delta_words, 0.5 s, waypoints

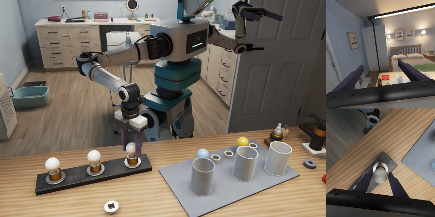R -113 646 834, 0 100 0, 80 0 -60, 58. L 527 200 1326, 35 7 -93, -93 -3 -35, 128. Base. Camera 735, 1 48 88, 100 -2 0

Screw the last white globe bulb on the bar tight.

R right 0 tipaway 0 close 15 L right 0 B500500500
